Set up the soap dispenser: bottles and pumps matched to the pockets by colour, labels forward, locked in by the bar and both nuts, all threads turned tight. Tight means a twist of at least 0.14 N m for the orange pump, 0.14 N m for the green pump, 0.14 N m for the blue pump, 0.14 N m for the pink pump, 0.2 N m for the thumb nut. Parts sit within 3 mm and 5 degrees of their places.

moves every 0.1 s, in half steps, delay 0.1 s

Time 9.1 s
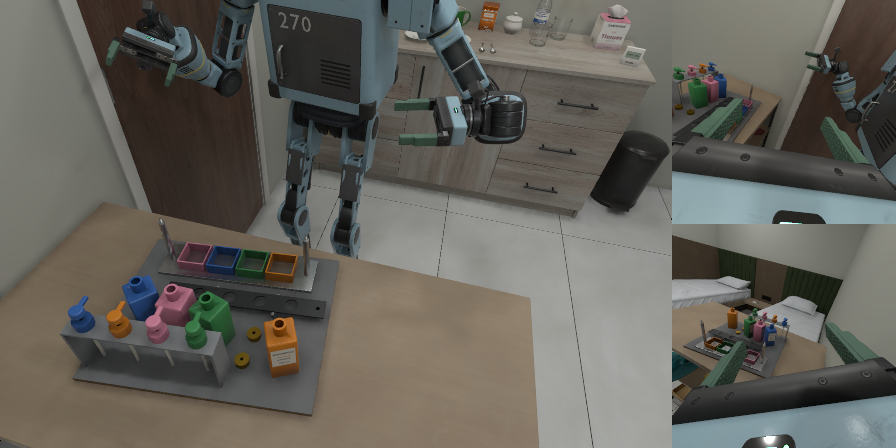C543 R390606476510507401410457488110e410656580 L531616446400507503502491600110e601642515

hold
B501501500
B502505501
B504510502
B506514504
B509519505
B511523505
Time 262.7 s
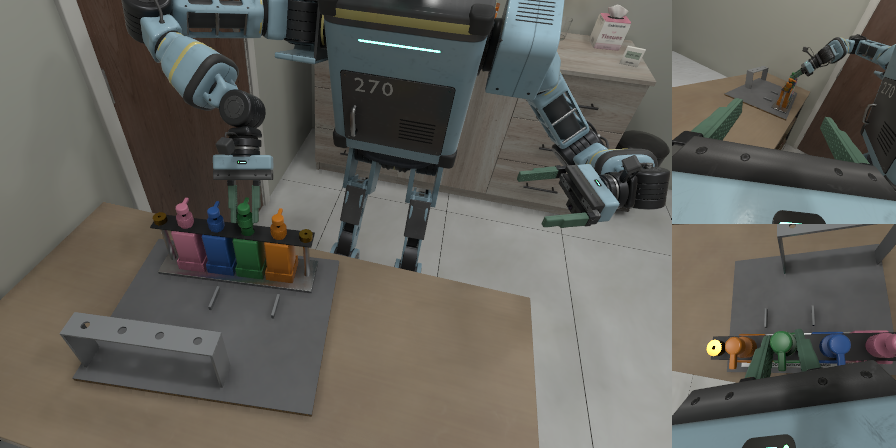C543 R454649403501578438400499497031e401578486 L591629402401507492491491599110e655651478

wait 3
R501502502
R501506502
R501508502
R500510500
R500510500
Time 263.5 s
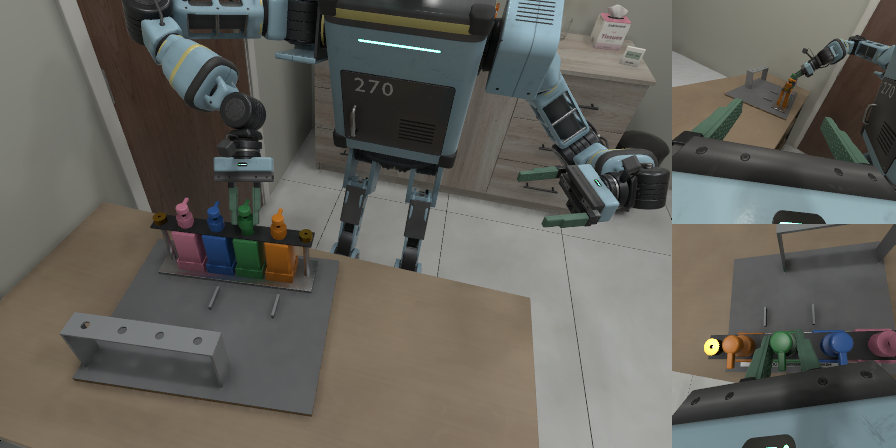C543 R454651404501578438400499497031e401579486 L591629402401507492491491599110e655651478

R500510500
R500510500
R500508500
hold
R500500500
hold
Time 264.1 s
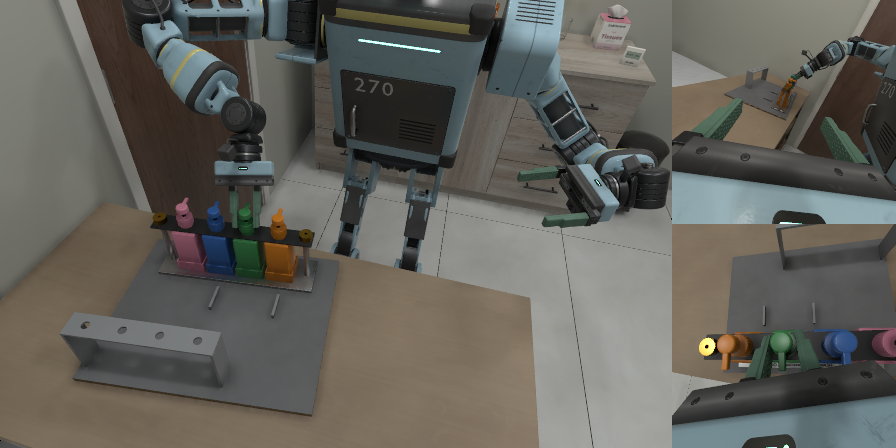C543 R454653404501578438400499497031e401581486 L591629402401507492491491599110e655651478

hold
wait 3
R500500500499500498515
hold
hold
hold
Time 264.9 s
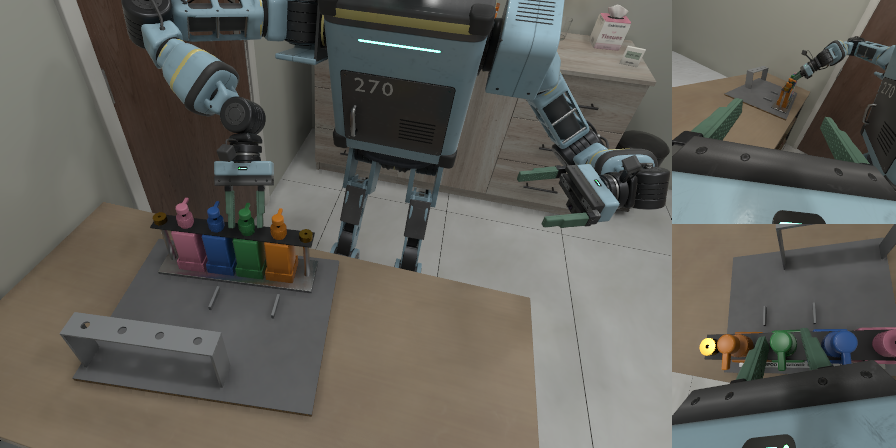C543 R454653404502578438400500497046e401581486 L591629402401507492491491599110e655651478

R500500500502498501500
R501500502507496502500
R501500502513494503500
R500500500519492503500
R498498501526488506500e510482481
R501500502531486507500
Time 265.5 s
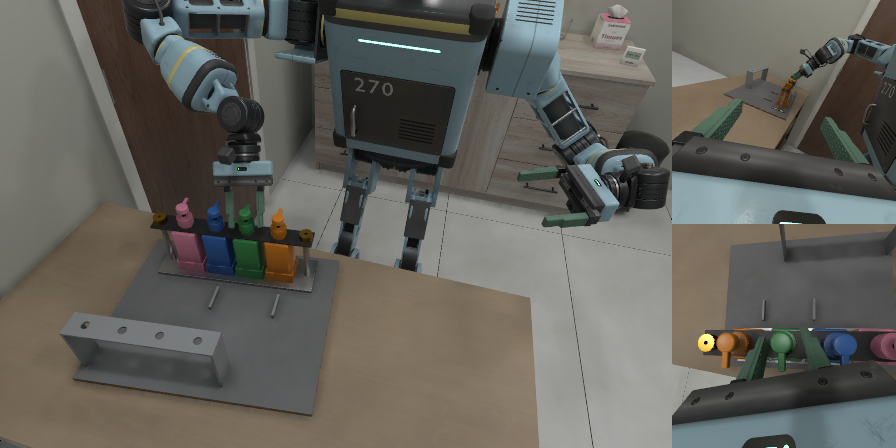C543 R454653404503584445400498493046e402577484 L591629402401507492491491599110e655651478

R501500504533486506500
R501498504533486506500
R499500504533484506500
R499502502533484506500
R499502502533486506500
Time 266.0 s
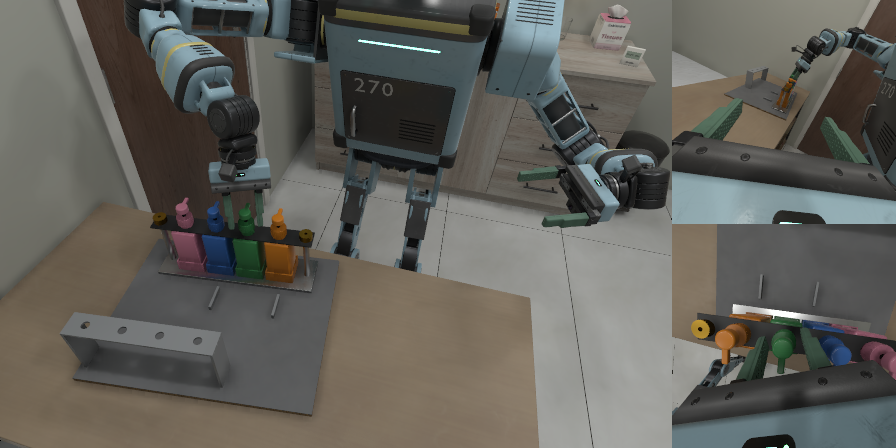C543 R454653405503596473403497478046e407572475 L591629402401507492491491599110e655651478

R499502504530486505500
R501500504524488504500
R501500502516492504500
R498502501509496502500
hold
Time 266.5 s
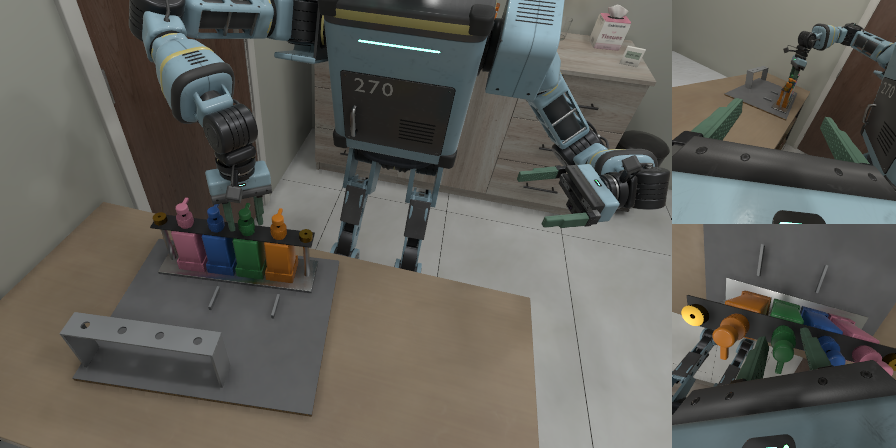C543 R454653406500600498406500466046e413571466 L591629402401507492491491599110e655651478

hold
hold
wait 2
R502500501
R503500503501500502476
hold
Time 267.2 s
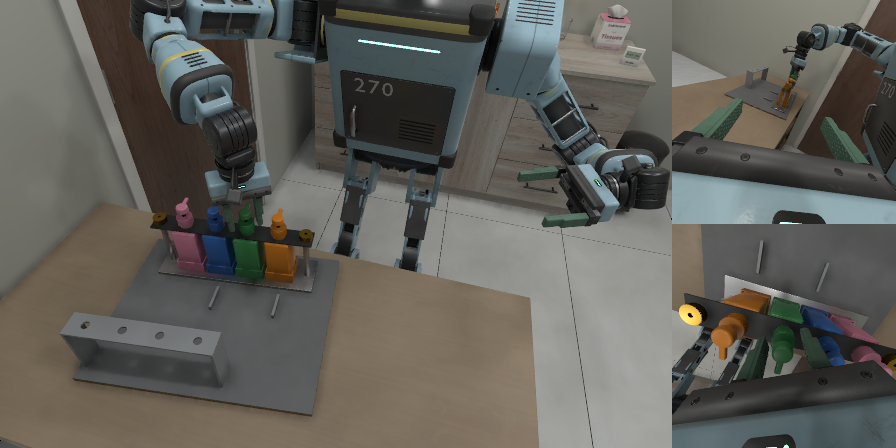C543 R454653406501600499406500466046e413572466 L591629402401507492491491599110e655651478

hold
hold
R500500500500506500500
R500500500500528500500
R500500500500554500500
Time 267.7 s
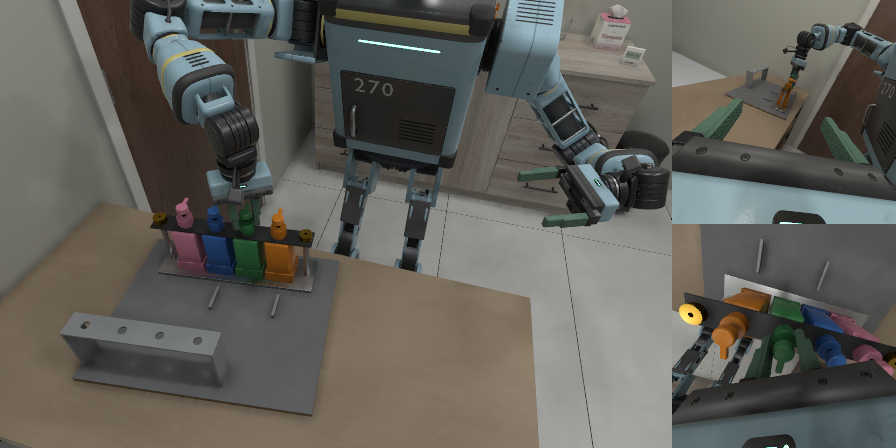C543 R455653406500600500405500467031e414571466 L591629402401507492491491599110e655651478

R499500498500582500500e504490499
R499500498498600501500
R500500500498608501500
R500502500500608500500e507486496
R500500500500608500500
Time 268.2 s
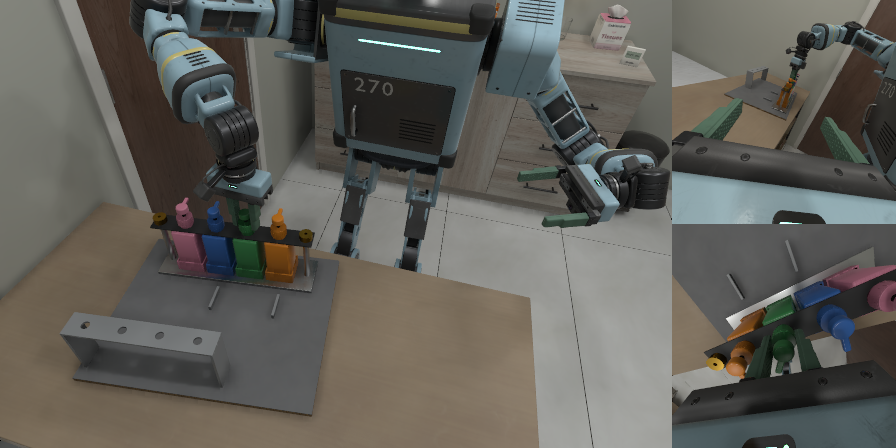C543 R455653406500600499410500543031e414570466 L591629402401507492491491599110e655651478

R500500500501608502500
R500502500500610500500
R498500501500610500500e507488496
R498500501500608500500
R500502500500606500500
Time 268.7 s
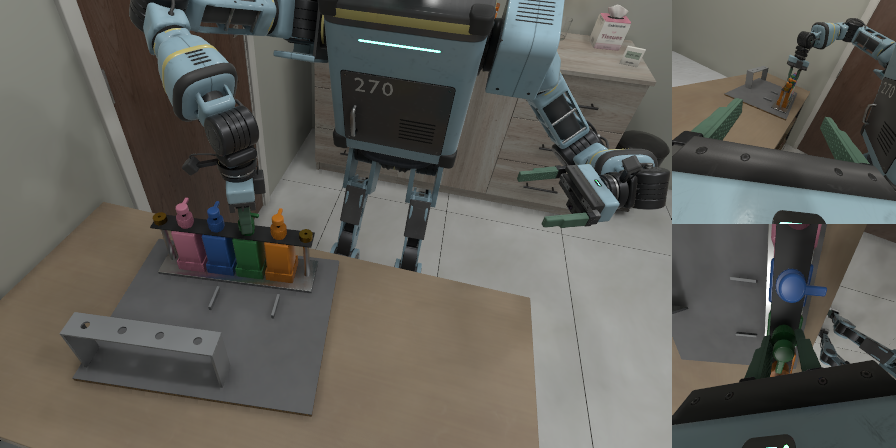C543 R455653406500600499491501600031e416566465 L591629402401507492491491599110e655651478

R500500500500592500500e498506501
R500500500500570500500
R500500500500540500500
R500500500
hold
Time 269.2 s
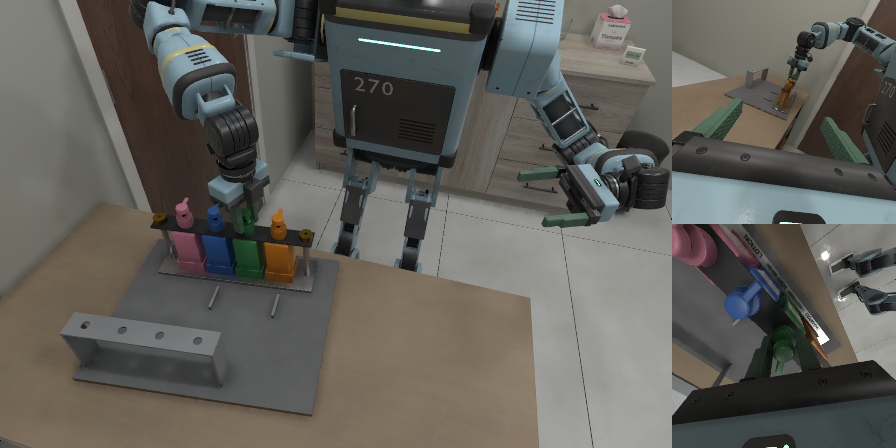C543 R455653406500600499560501580031e416566465 L590629402401507492491491599110e655651478

hold
R500500500500500500537
hold
hold
hold
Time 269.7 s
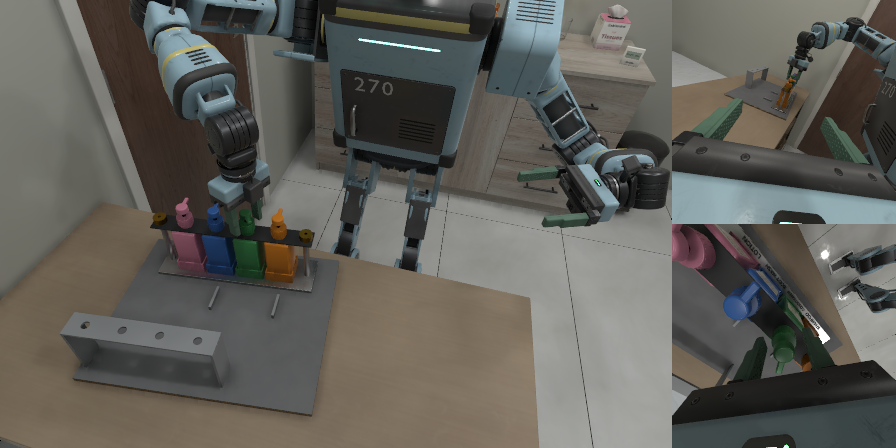C543 R455653406500600499561501579058e416566465 L591629402401507492491491599110e655651478

hold
hold
R500500500500496500500
R500500500500472500500
R500500500500444500500
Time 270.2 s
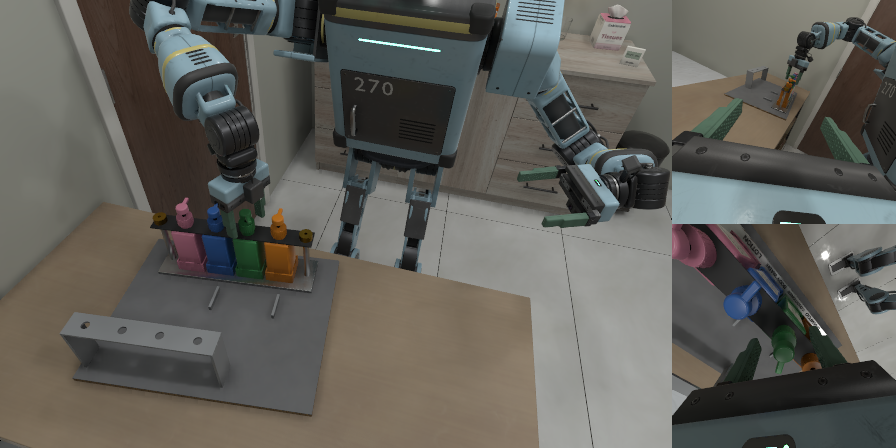C543 R455653406500600499557501582068e416566465 L591629402401507492491491599110e655651478

R500500500500420500500
R500500500500402500500
R500500500500394500500
R500500500500392500500e496508501
R500502500500392500500
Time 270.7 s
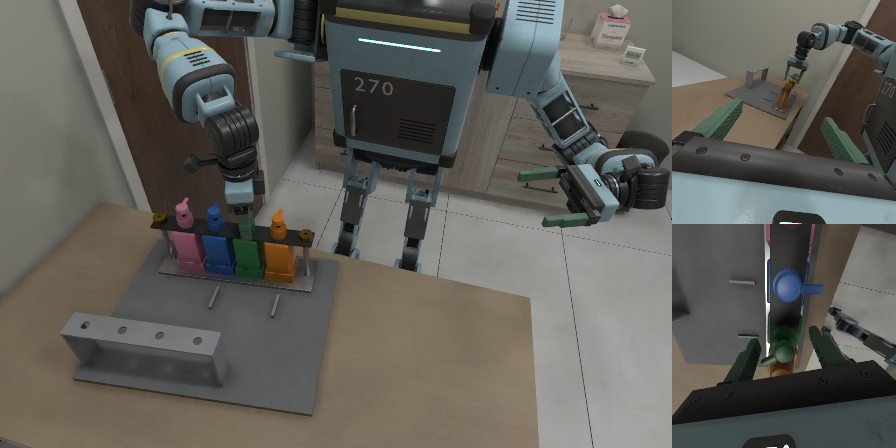C543 R455653406500600499476501597068e415569465 L591629402401507492491491599110e655651478

R500500500500392500500
R500498500500392500500e498506501
R500500500500394500500
R500500500500390500500
R500502500500392500500e498508501
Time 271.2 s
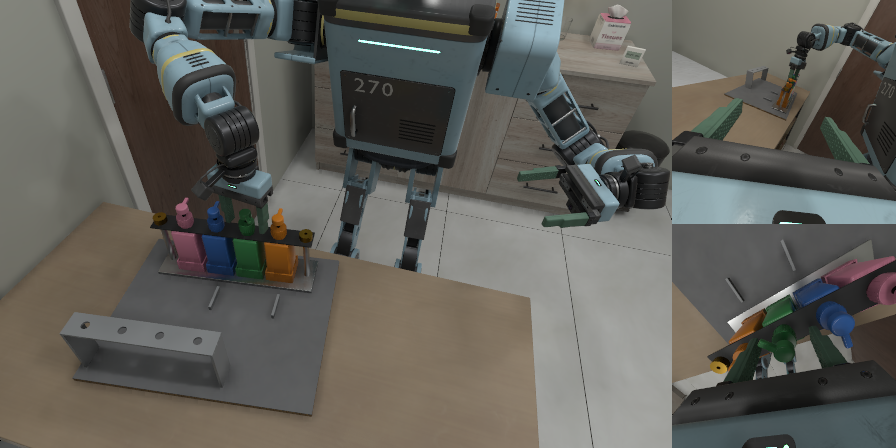C543 R455653406500600499405500530068e414571466 L591629402401507492491491599110e655651478

R499500498500392500500
R500500500500392500500
R501502502500392500500
R500500500500392500500e498504501
R500500500500392500500
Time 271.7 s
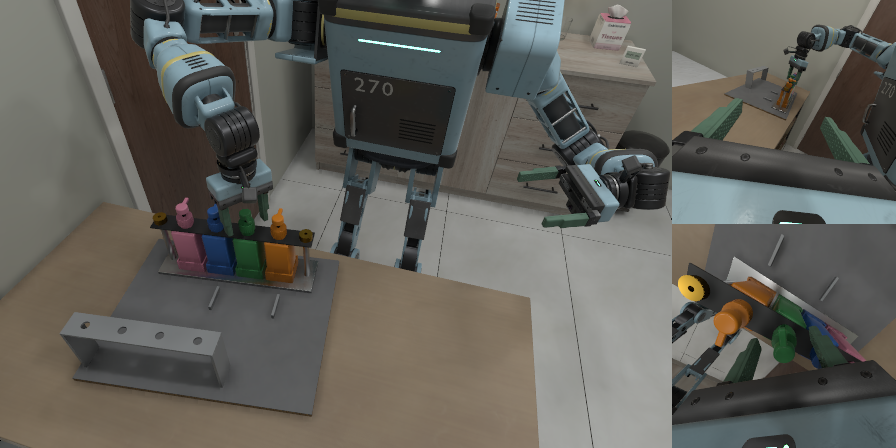C543 R455653406500600499425499434068e413574466 L591629402401507492491491599110e655651478

R500500500500392500500
R500498500500392500500e500504500
R500500500500392500500
R500500500500392500500
R500502500502392499500e498506501
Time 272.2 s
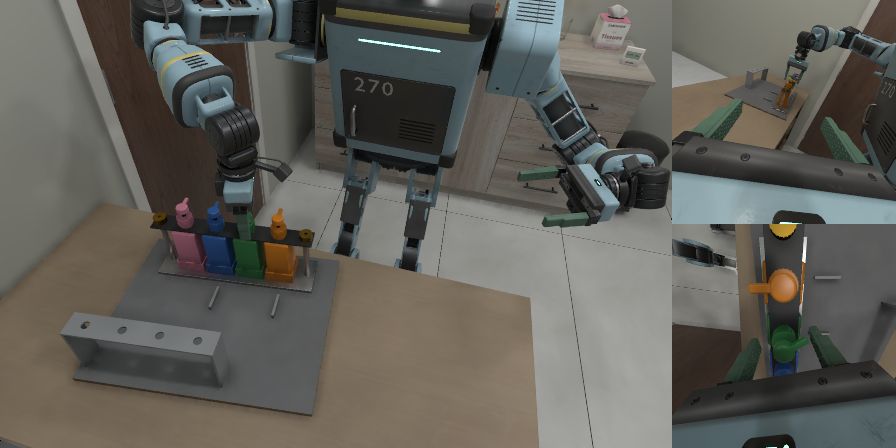C543 R455653406500600499517499402068e412576466 L591629402401507492491491599110e655651478

R499500498500392500500
R500500500500392500500
R500500500500392500500e500502500
R500500500500392500500
R500500500500392500500
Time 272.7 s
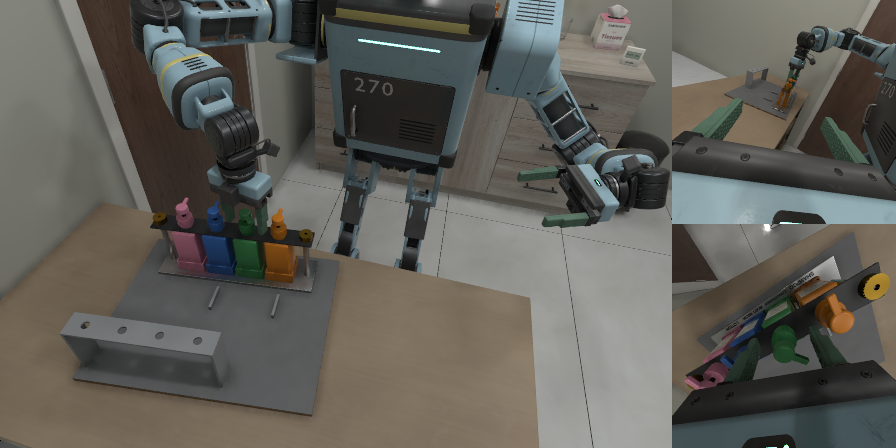C543 R455653406500600499593500464068e412577467 L591629402401507492491491599110e655651478

R501502502500396500500e498506501
R500500500500410500500
R500500500500430500500
R500498500500462500500
R500500500500488500500
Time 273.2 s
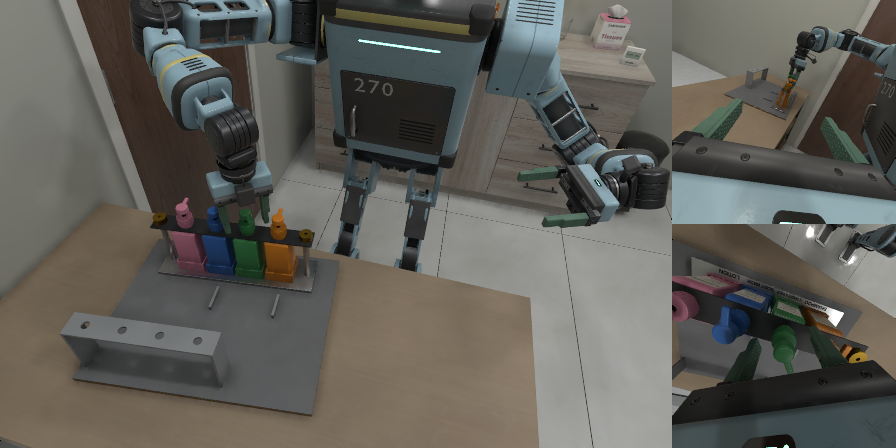C543 R455653406500600499590500543068e411579467 L591629402401507492491491599110e655651478

hold
R500500500500500500460
R500500500500500500460
R500500500500500500460
R500500500500500500472
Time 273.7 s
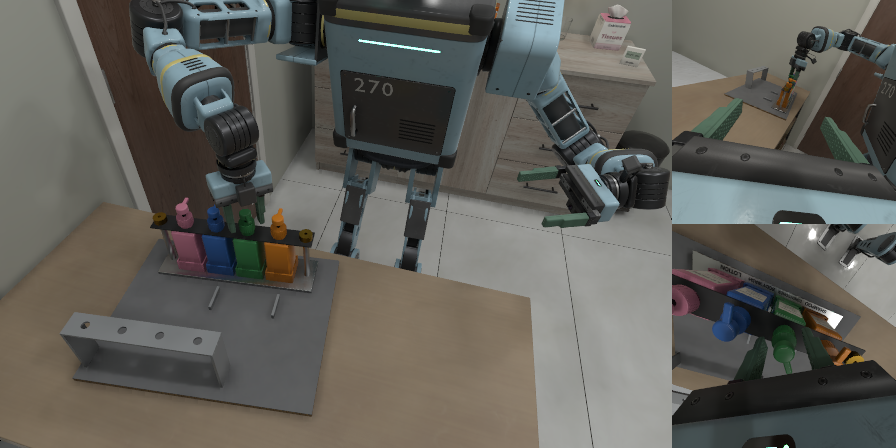C543 R455653406500600499589500545042e411579467 L591629402401507492491491599110e655651478

hold
hold
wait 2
R500500500500528500500
R500500500500558500500e503492497
R500500500500582500500
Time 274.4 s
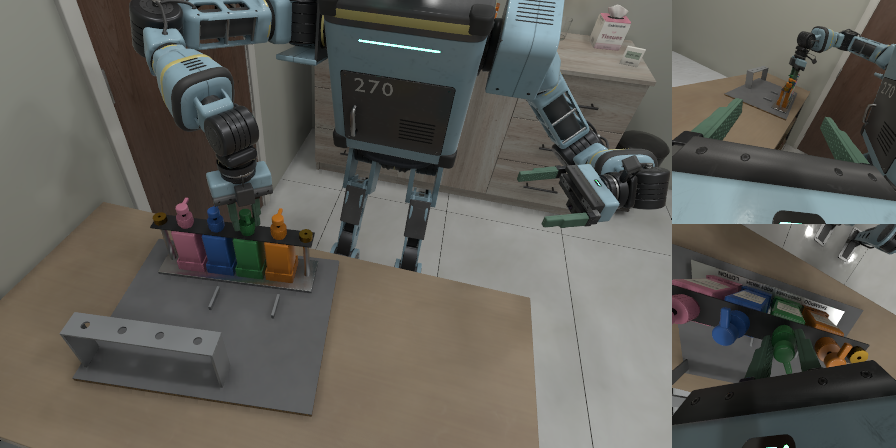C543 R455653406500600499595500532031e411579467 L591629402401507492491491599110e655651478

R500500500500598500500
R500500500500606500500e503494497
R500500500500608500500
R500500500500608500500
R500502500500610500500e503494497
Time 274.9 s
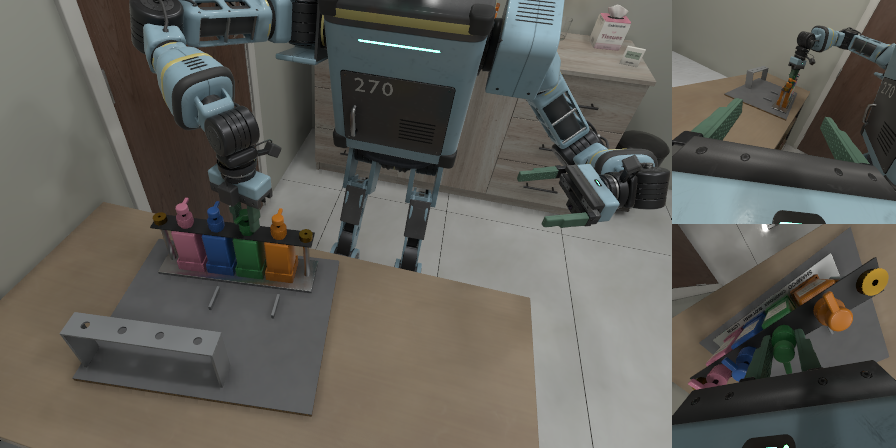C543 R455653406500600499581500442031e412577467 L591629402401507492491491599110e655651478

R500502500500608500500
R500500500500606500500
R500500500500606500500e502494499
R500500500500608500500
R500500500500608500500
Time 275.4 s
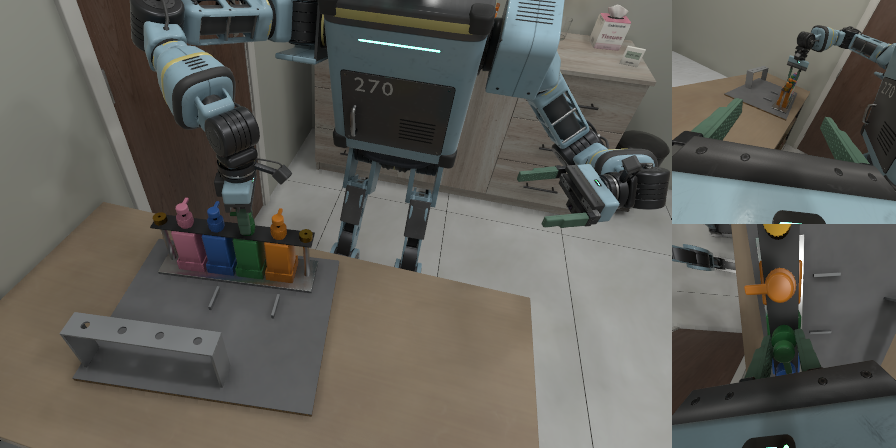C543 R455654406500600499493499400031e412576466 L591629402401507492491491599110e655651478

R500502500500608500500e502492499
R500500500500608500500
R500500500500608500500
R500500500500608500500e502490499
R500500500500608500500
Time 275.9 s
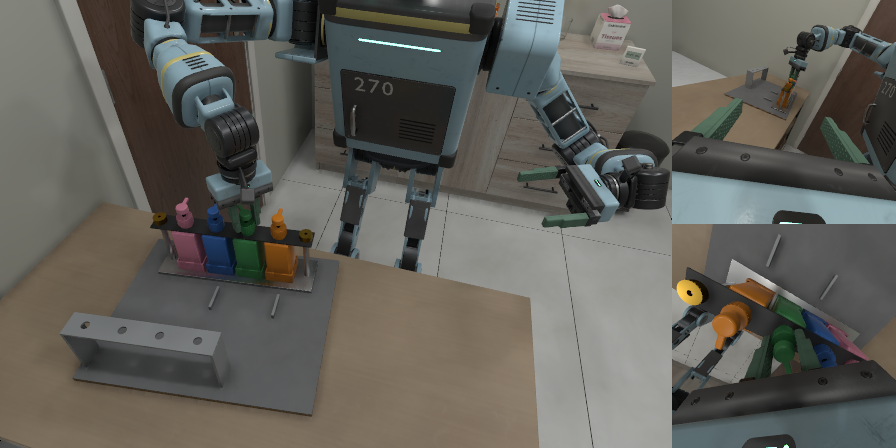C543 R455654406500600500411500454031e413574466 L591629402401507492491491599110e655651478

R500500500500608500500
R500500500500608500500e504488499
R500500500500606500500
R500500500500608500500
R500500500500608500500
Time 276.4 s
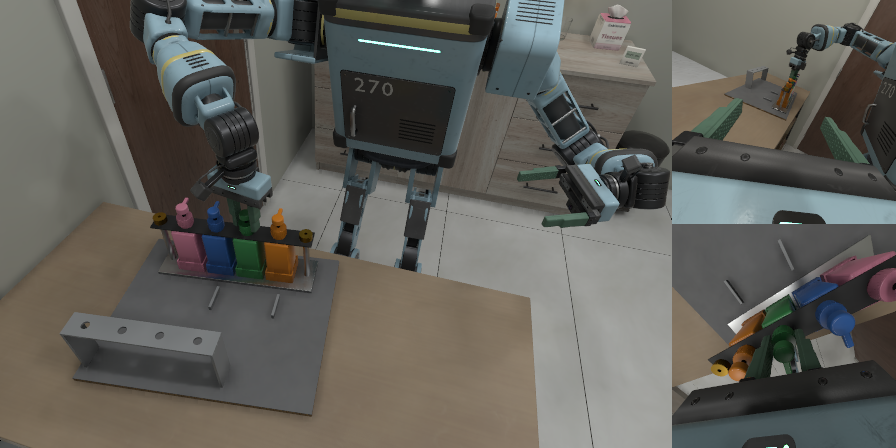C543 R455654406500600500414500552031e414572466 L591629402401507492491491599110e655651478

R500500500500608500500
R500500500500608500500e507486496
R500500500500608500500
R500500500501608502500
R500502500501604502500
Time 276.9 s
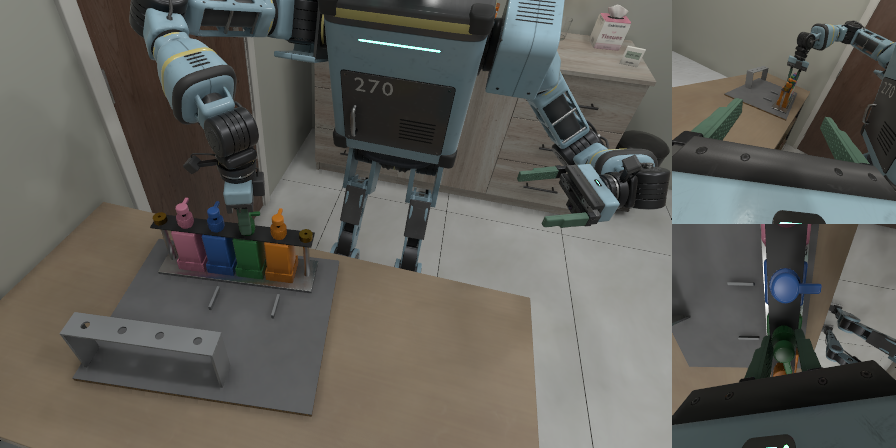C543 R455654406500600499500501600031e415569465 L591629402401507492491491599110e655651478

R500502500500590500500
R498500501500570500500e504490499
R498500501500538500500
R500500500500514500500
hold
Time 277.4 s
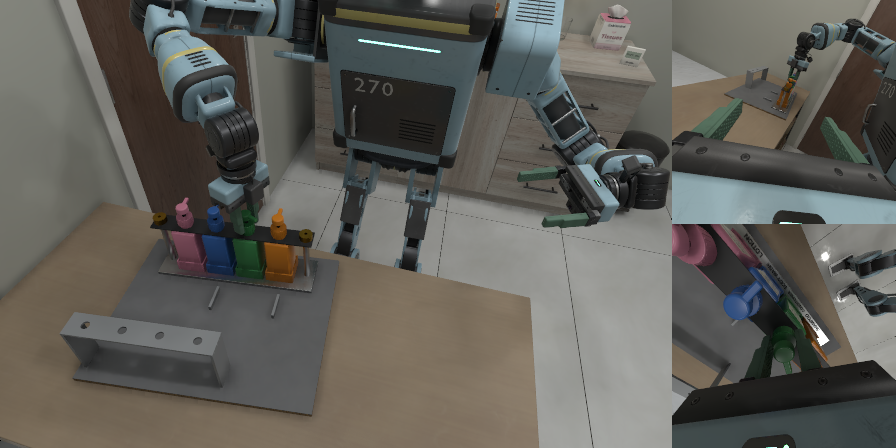C543 R455654406500600499558500581031e416567465 L591629402401507492491491599110e655651478

hold
R500500500500500500537
hold
hold
hold
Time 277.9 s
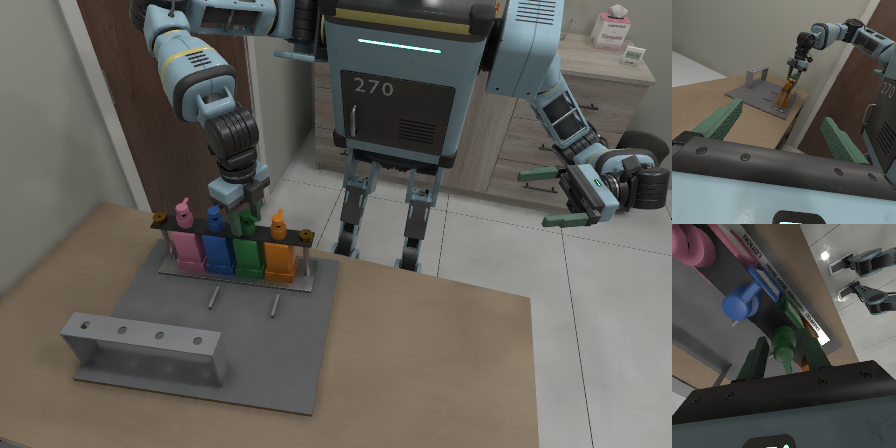C543 R455654406500600499559500581052e416567465 L591629402401507492491491599110e655651478

hold
hold
R500500500500494500500
R500500500500472500500
R500500500500446500500
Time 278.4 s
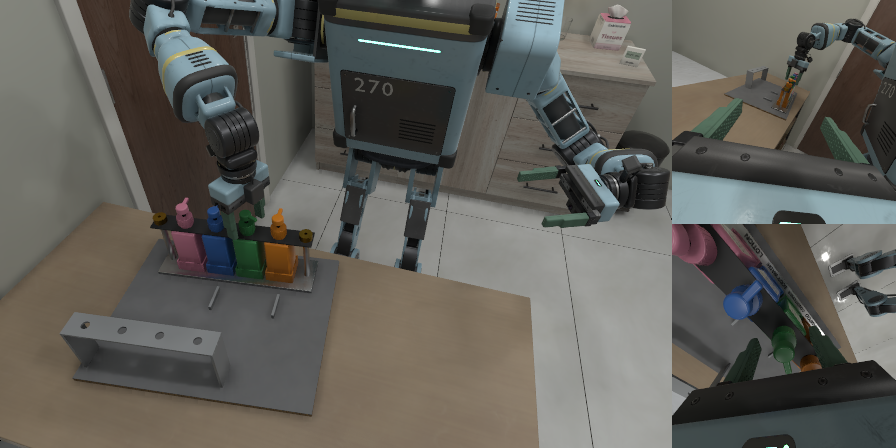C543 R455654406500600499555501583068e416567465 L591629402401507492491491599110e655651478

R500500500500420500500
R500500500500402500500e498506501
R500500500500392500500
R500500500500392500500
R500502500500394500500
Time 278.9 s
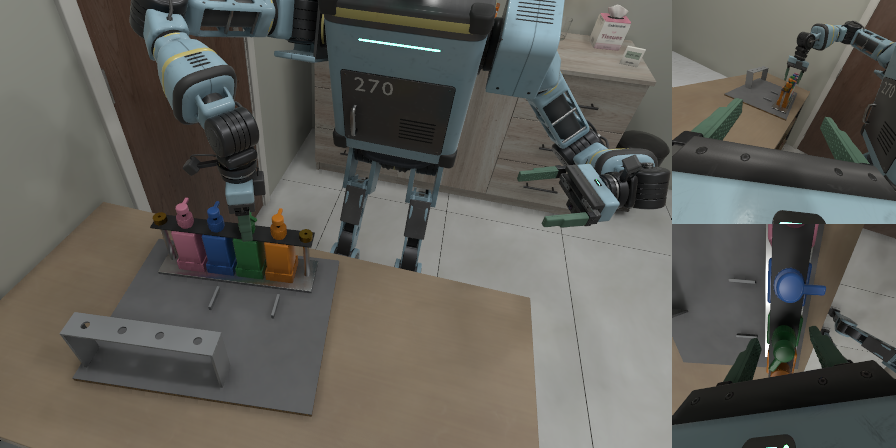C543 R455654406500600500474500597068e415569465 L591629402401507492491491599110e655651478

R500500500500392500500e498506501
R500500500500390500500
R499500498500392500500
R500502500500394500500
R500500500500392500500e498504501
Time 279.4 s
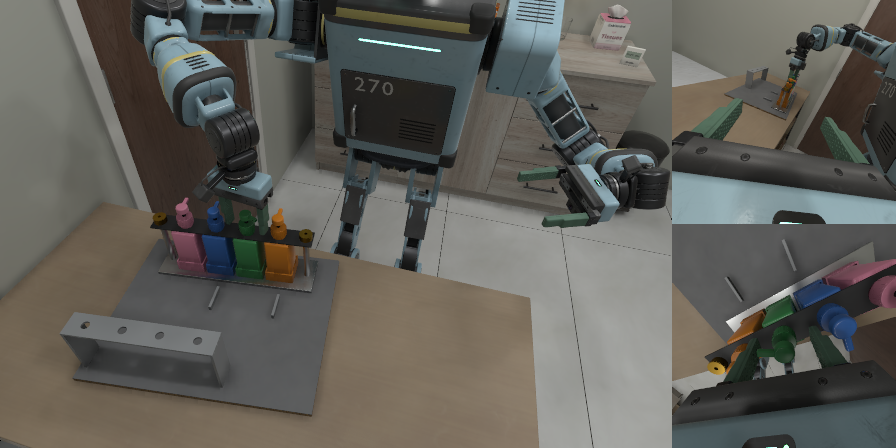C543 R455654406500600500404500528068e414572465 L591629402401507492491491599110e655651478

R500498500500392500500
R500500500500392500500
R500500500500392500500e497506503
R500500500500390500500
R500500500500394500500
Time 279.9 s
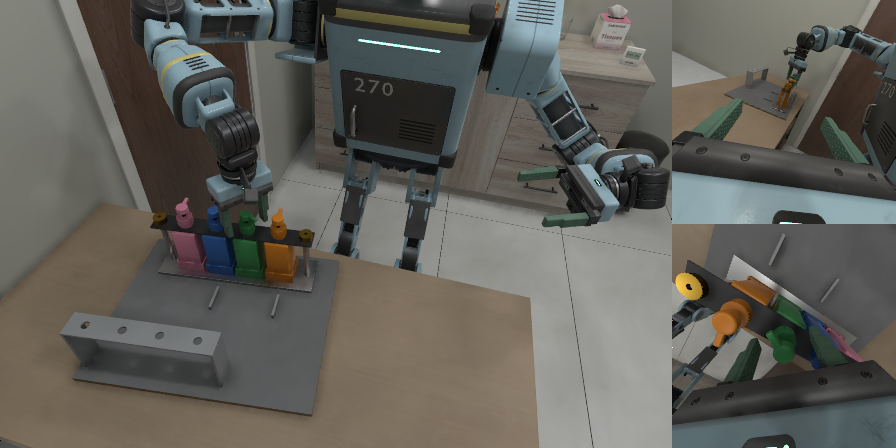C543 R455654406500600499426499433068e413574466 L591629402401507492491491599110e655651478

R500502500502392499500e498504501
R500500500500392500500
R502498499500392500500
R500500500500394500500e500504500
R498500501500392500500
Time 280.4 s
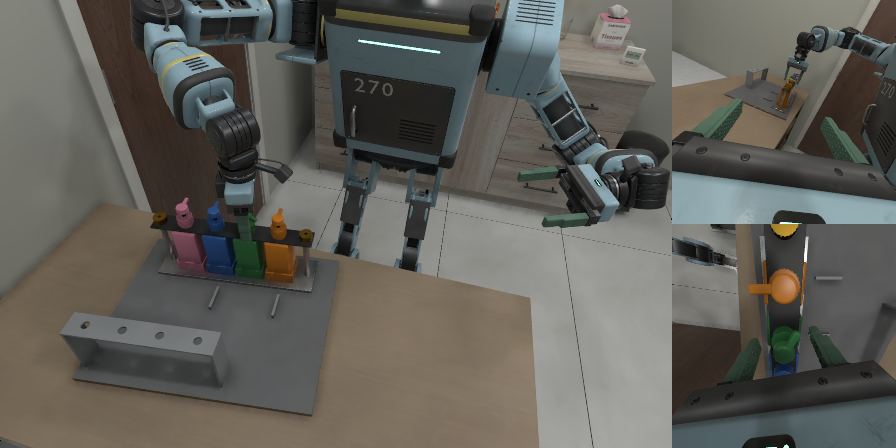C543 R455654406500600499519499402068e412576466 L591629402401507492491491599110e655651478

R500500500500392500500
R500502500502392499500
R500500500502392499500e500502500
R500500500500392500500
R502500499500392500500
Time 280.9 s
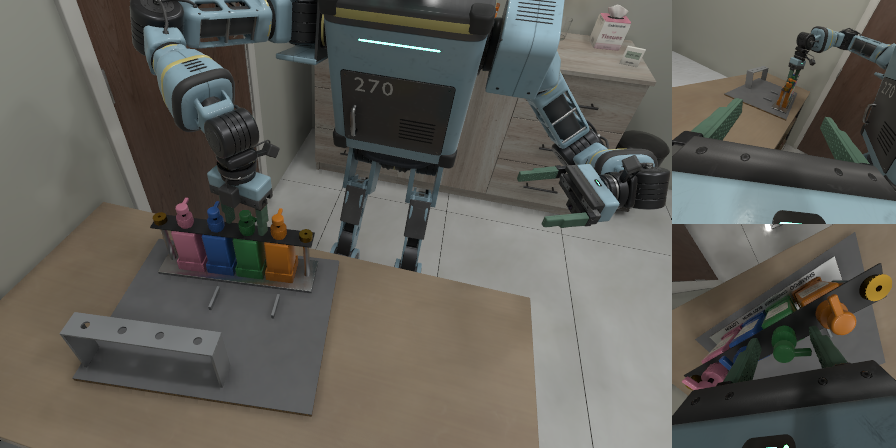C543 R455654406500600500594500465068e412578466 L591629402401507492491491599110e655651478

R500502500500394500500e498504501
R500500500500410500500
R500500500500432500500
R500498500500462500500
hold
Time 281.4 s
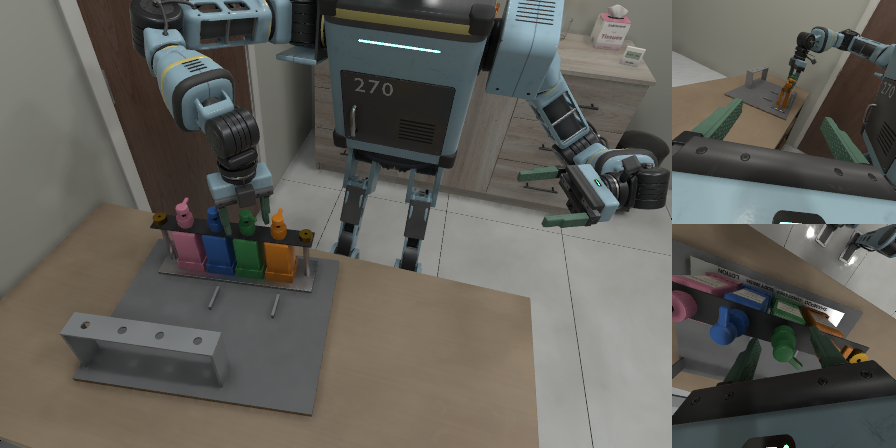C543 R455654406500600499590500543068e411579467 L591629402401507492491491599110e655651478

R500500500500498500500
R500500500500500500460
R500500500500500500460
R500500500500500500460
R500500500500500500474
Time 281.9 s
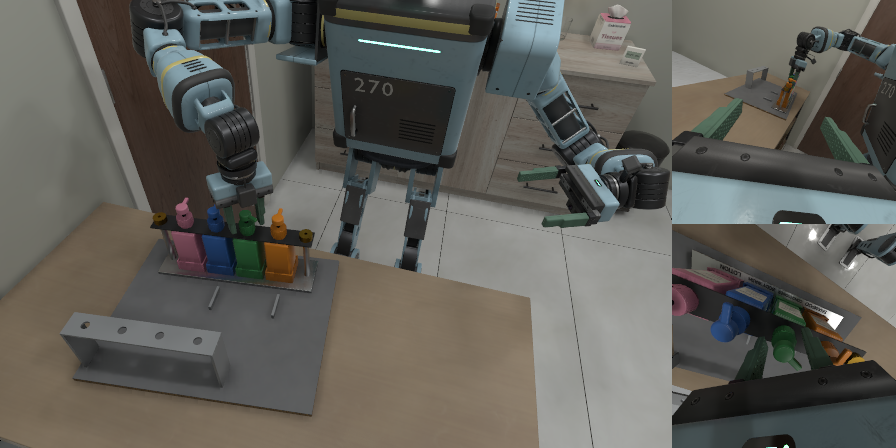C543 R455654406500600499589500546041e411579467 L591629402401507492491491599110e655651478

hold
hold
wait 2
R500500500500528500500
R500500500500558500500e502494499
R500500500500582500500
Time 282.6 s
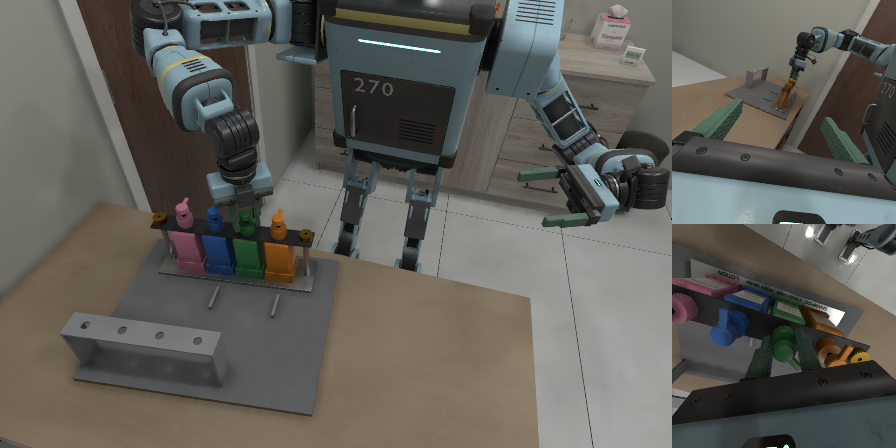C543 R455654406500600499595500532031e411579467 L591629402401507492491491599110e655651478

R500502500500598500500
R500502500500608500500e501494498
R500502500500608500500
R500502500500608500500
R500502500500608500500e502494499
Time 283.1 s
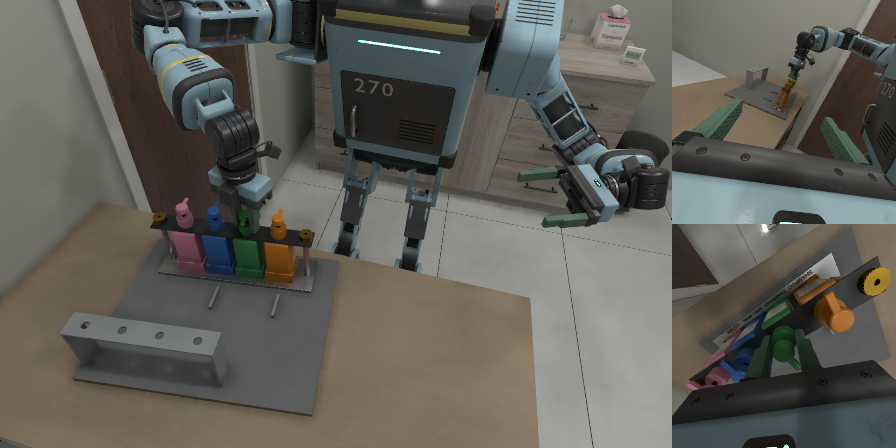C543 R455654406500600499582500442031e412578466 L591629402401507492491491599110e655651478

R500502500500610500500
R500502500500608500500
R500502500500608500500e502494499
R500502500500610500500
R500502500500610500500
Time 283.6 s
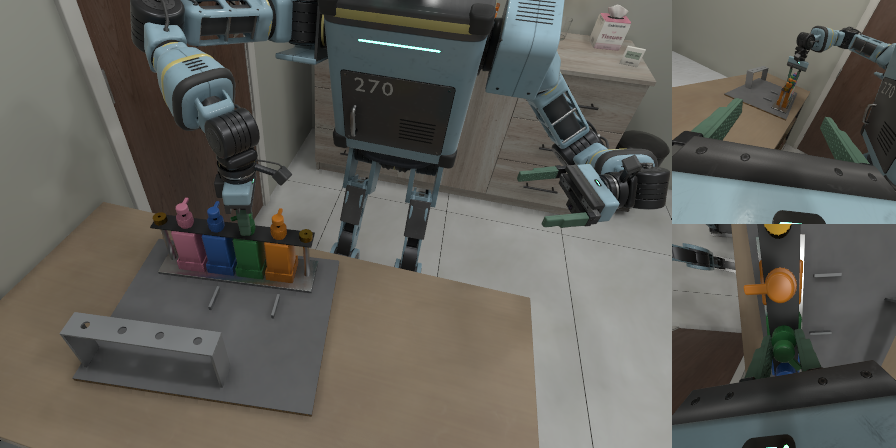C543 R455654406500600500493500400031e412576466 L591629402401507492491491599110e655651478

R500502500500608500500e502492499
R500502500500608500500
R500502500500608500500
R500502500500608500500e503492497
R500502500500608500500
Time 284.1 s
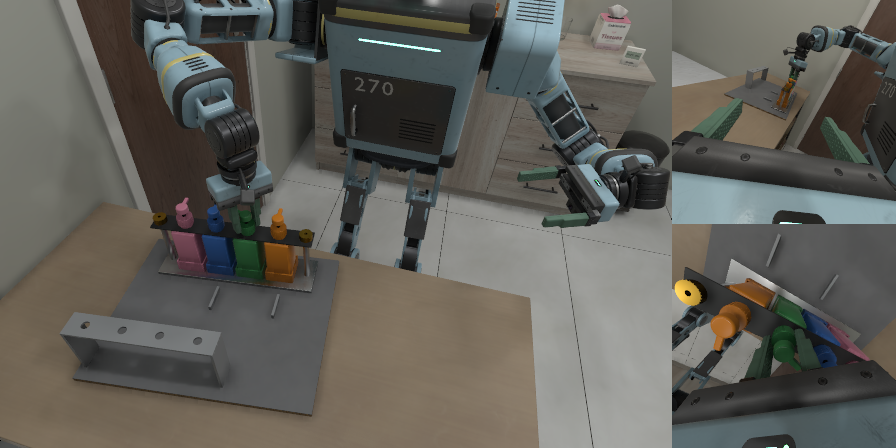C543 R455654406500600500411500454031e413575466 L591629402401507492491491599110e655651478

R500502500500608500500
R500502500500606500500
R500502500500592500500e505490497
R500500500500572500500
R499500498500548500500
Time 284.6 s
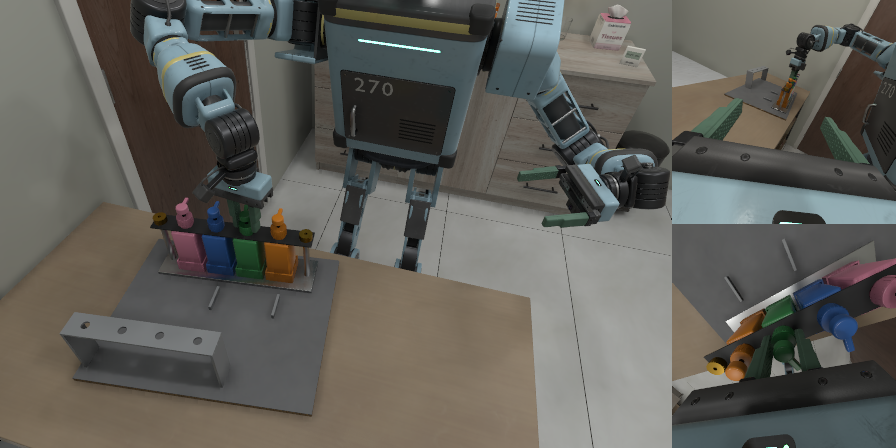C543 R455655406500600499410500544031e413573466 L591629402401507492491491599110e655651478

R499500498500530500500
R500500500500524500500
R500500500500520500500
R500500500500514500500
hold
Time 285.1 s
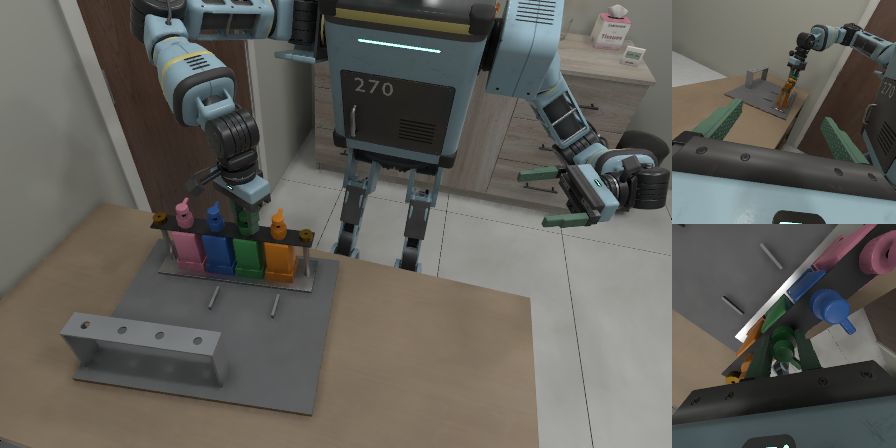C543 R455655406500600500424500565031e414572465 L591629402401507492491491599110e655651478

hold
R500500500500502500514
hold
hold
hold
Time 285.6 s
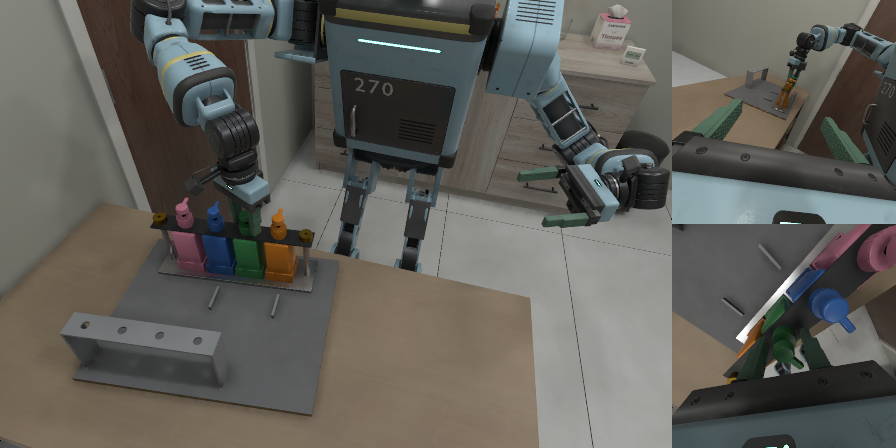C543 R455655406500600500425500566045e414572465 L591629402401507492491491599110e655651478

hold
R500490500
R500474500
R501452502
R501438504498498501500
R500434508493490504500
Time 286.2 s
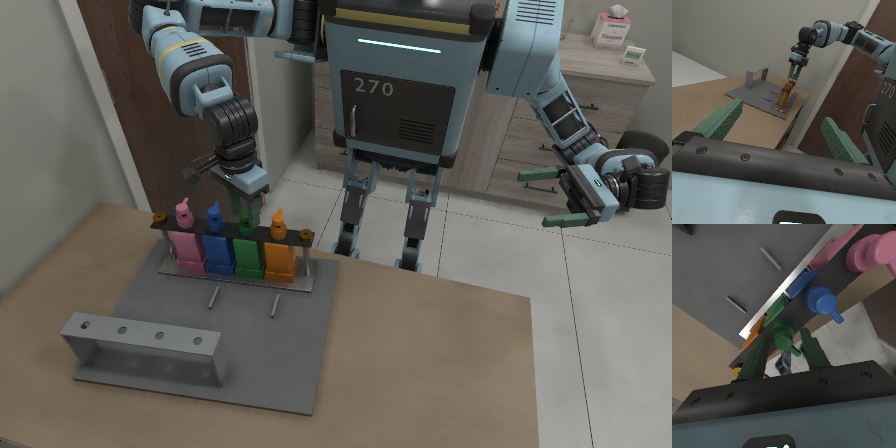C543 R455647406500600499425501566045e413569467 L591629402401507492491491599110e655651478

R501438512486484508500e492458533
R503436518480480511500e488462540
R506432521478476512500e486468543
R504432524478476512500e486470549
R504434522478478512500e487474547
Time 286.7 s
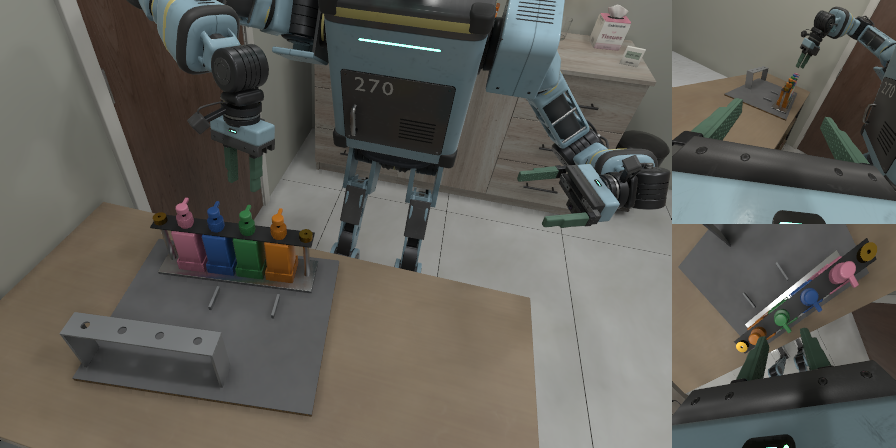C543 R456628411493598482414503552045e411560476 L591629402401507492491491599110e655651478

R506446521480478511500e488482542
R504444515482480509500
R503466512487486505500
R502478506493492504500
R501490504
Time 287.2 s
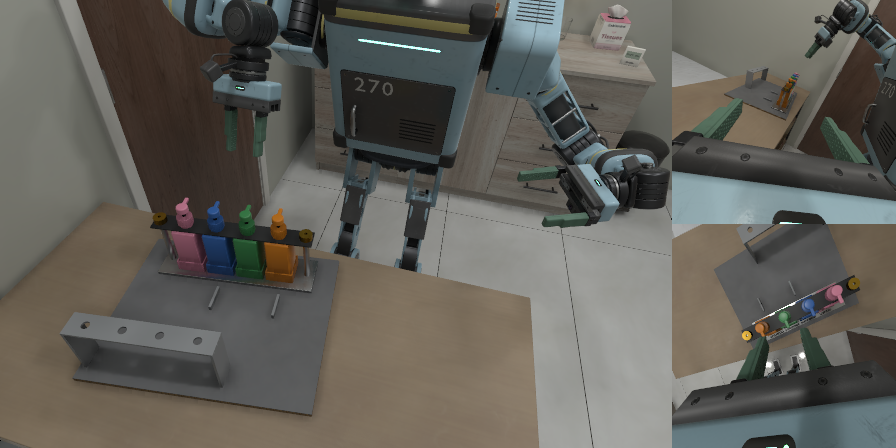C543 R457615415489593464407503536045e408555488 L591629402401507492491491599110e655651478

hold
R500500500500500500500
hold
hold
hold
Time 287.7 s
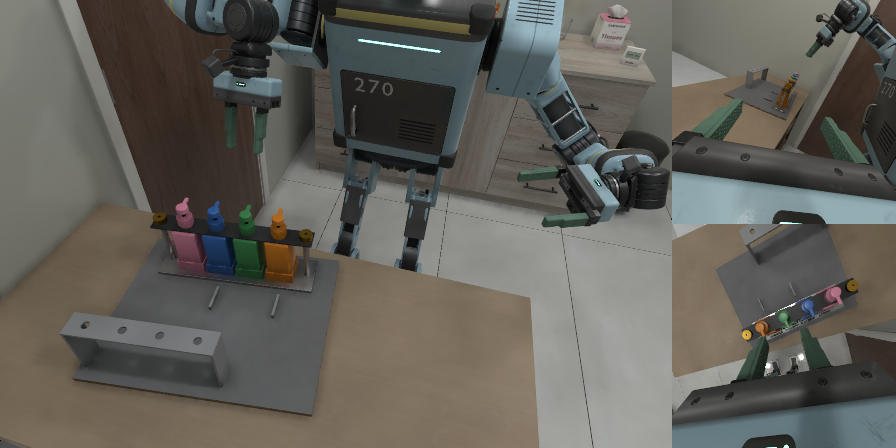C543 R457614416489593464406502535045e407555488 L591629402401507492491491599110e655651478

hold
hold
hold
hold
hold
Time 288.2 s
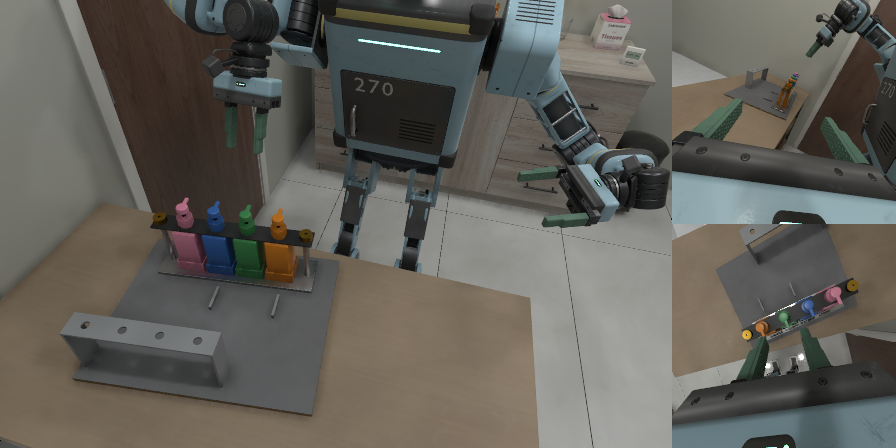C543 R457614416489593464406502535045e407555488 L591629402401507492491491599110e655651478

done
